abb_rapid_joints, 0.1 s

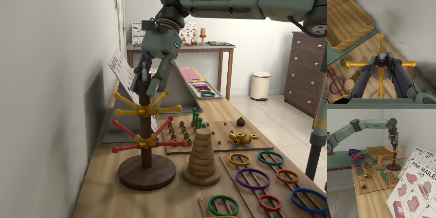R joints -8 114 88 91 102 97 -100, 767 -297 231, 56 18 -81, 32 -95 1, 27. Torso joints 614. Base. Camera 1105 224 399, -57 -75 -34, -80 60 0
MoveAbsJ [-8.2,113.7,88.5,91.0,101.6,97.5,-99.7], vmax, fine, tool0;
g_MoveTo 27.0;
Set_torso [614.1];
Set_base [0.0,0.0,0.0];

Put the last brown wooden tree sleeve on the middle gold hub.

MoveAbsJ [-8.2,113.5,88.6,91.1,101.7,97.3,-99.8], vmax, fine, tool0;
g_MoveTo 0.0;
